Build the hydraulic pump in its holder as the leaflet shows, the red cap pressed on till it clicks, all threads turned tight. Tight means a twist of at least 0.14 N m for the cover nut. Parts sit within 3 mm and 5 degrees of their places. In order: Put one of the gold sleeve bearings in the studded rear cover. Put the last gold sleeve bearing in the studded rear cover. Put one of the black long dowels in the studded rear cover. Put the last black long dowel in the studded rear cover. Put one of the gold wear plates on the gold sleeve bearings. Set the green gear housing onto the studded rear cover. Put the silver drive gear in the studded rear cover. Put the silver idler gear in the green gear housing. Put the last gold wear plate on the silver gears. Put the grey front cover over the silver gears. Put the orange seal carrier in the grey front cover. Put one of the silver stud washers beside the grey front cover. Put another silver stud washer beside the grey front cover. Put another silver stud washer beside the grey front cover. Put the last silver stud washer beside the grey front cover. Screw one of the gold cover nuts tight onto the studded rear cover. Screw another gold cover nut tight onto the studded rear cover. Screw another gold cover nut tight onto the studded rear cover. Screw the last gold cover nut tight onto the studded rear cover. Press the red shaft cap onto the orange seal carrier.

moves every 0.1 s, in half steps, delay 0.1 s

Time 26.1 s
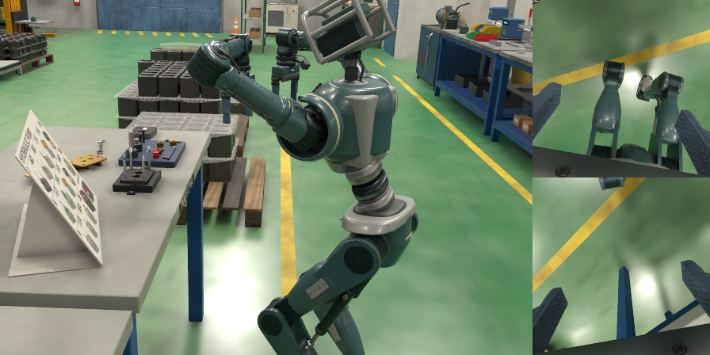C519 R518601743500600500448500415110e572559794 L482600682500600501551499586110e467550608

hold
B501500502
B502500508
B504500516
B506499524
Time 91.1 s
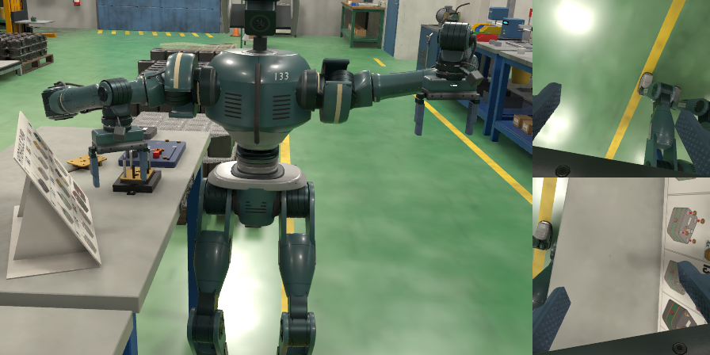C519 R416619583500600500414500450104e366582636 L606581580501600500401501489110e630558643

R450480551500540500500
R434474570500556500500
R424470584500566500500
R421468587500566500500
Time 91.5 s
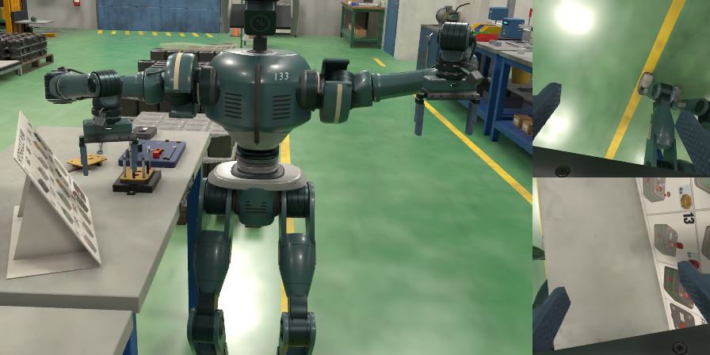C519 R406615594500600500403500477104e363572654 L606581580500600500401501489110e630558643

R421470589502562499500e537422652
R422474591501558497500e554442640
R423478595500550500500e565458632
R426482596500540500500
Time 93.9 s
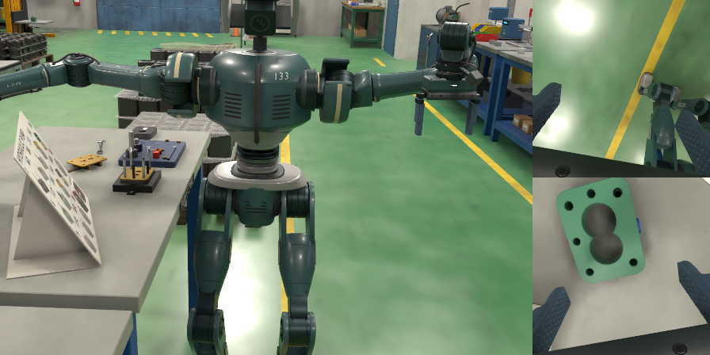C519 R301634631494599492427501569104e365568679 L606581580500600500401500489110e630558643

R475526460
R485516476
R494508489
hold
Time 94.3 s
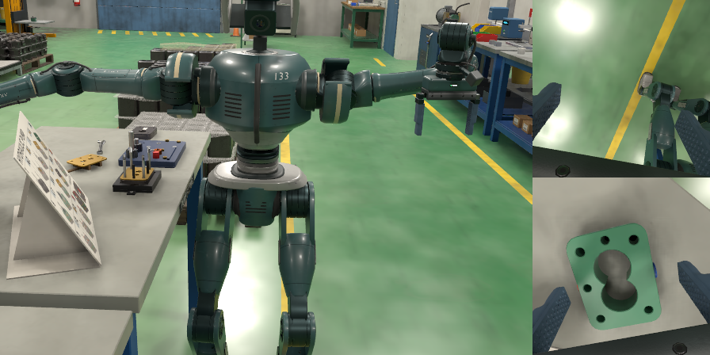C519 R295640623492599491427500568104e363571666 L606581580500600500401501489110e630558643

hold
R499500498
hold
R502500499
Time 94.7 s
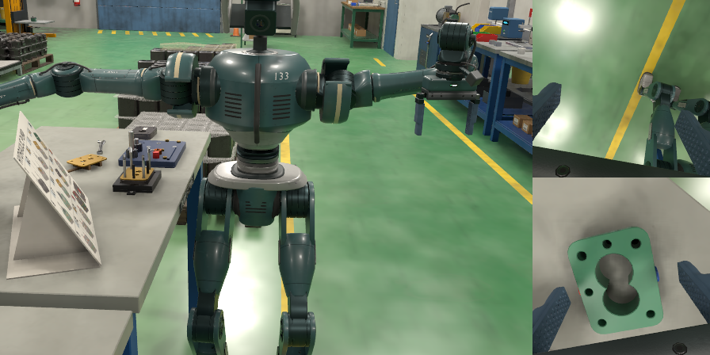C519 R295640622492599491427500568104e363572665 L606581580501600500401501489110e630558643

R504504501
R506508500
R509512501
R509516501
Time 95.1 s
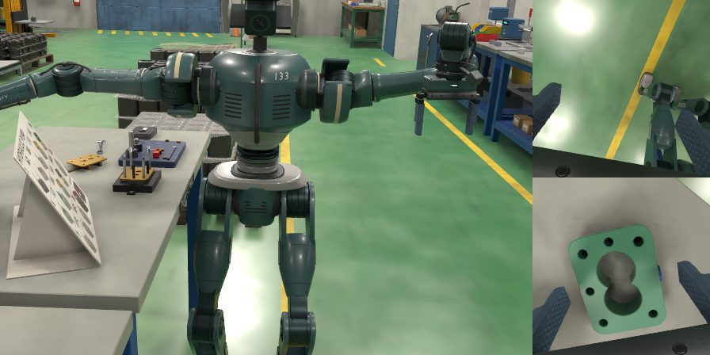C519 R296642622492599491427500568104e363571666 L606581580501600500401501489110e630558643

R509524501
R506530500
R502534499
R500530500
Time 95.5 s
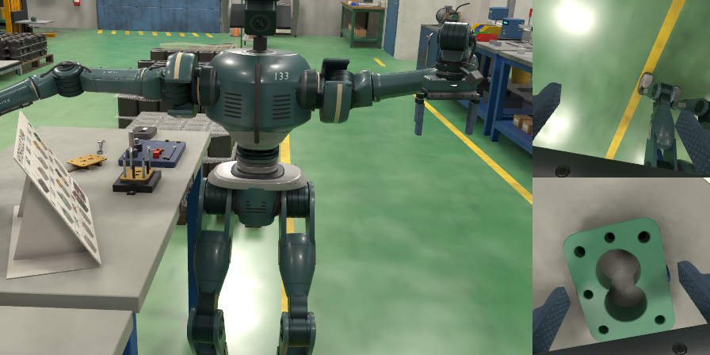C519 R297647622492599491426500568104e363571667 L606581580501600500401501489110e630558643

R500520500
R500510500
hold
hold
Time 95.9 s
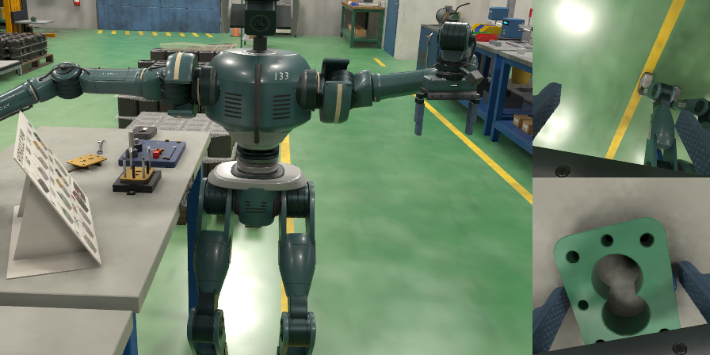C519 R297651622492599491426500568104e363572665 L606581580501600500401501489110e630558643

R500500500500500500460
R500500500500500500460
R500500500500500500460
R500500500500500500460
R500500500500500500490
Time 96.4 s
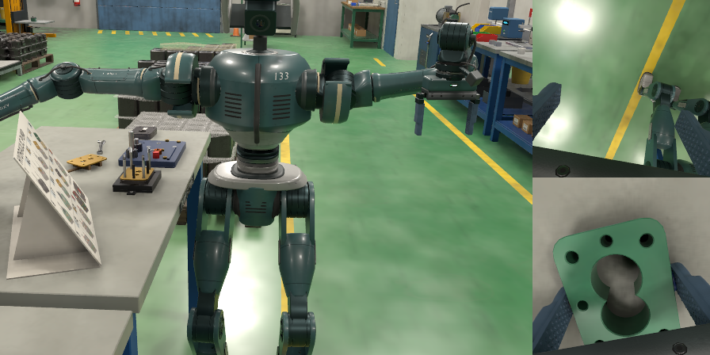C519 R297651622491599491426500568090e363572665 L606581580501600500401501489110e630558643

R500500500500500500490
R500500500500500500490
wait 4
R500488500
R503474501
R507450508
R516428520
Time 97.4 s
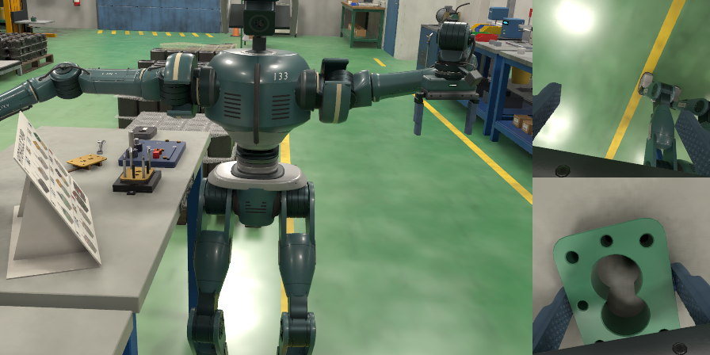C519 R297650622492599492426500568090e363572666 L605581580501600500401501489110e630558643

R528412537e515480578
R538418548e522478588
R541434551e523482579
R540450547e526482567
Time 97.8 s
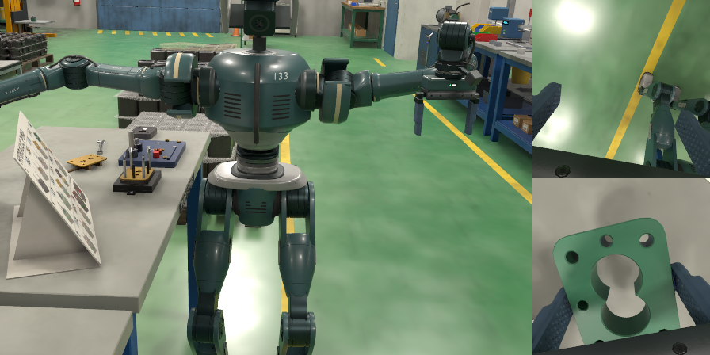C519 R303635629491599491427499568090e366568681 L606581580501600500401501489110e630558643

R531464534
R520476521
R512484509
hold
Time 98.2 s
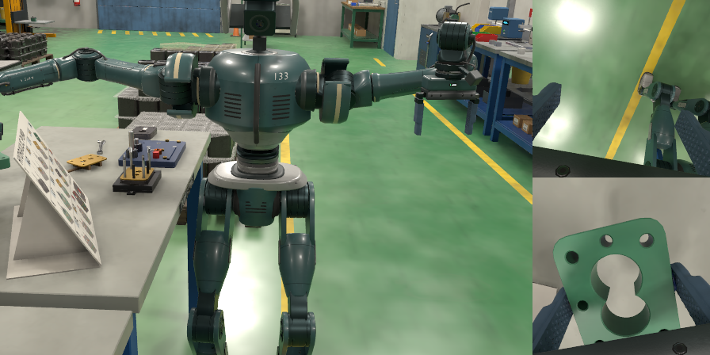C519 R309628637491599491427500568090e370565692 L606581580501600500401501489110e630558643

R502490499
hold
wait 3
R504488499
hold
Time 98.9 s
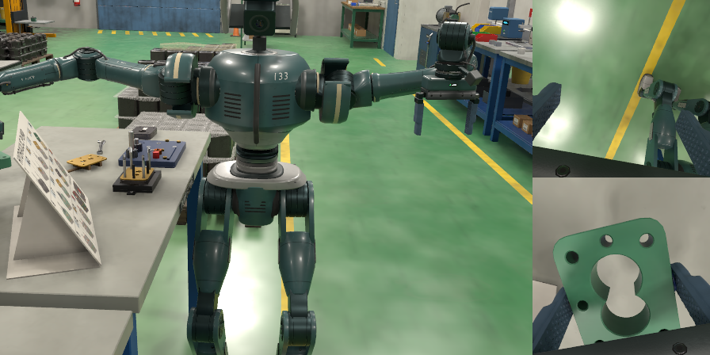C519 R309628638492599491427500568090e371565692 L606581580501600500401501489110e630558643

hold
hold
B500500498
B498501492
B496503482
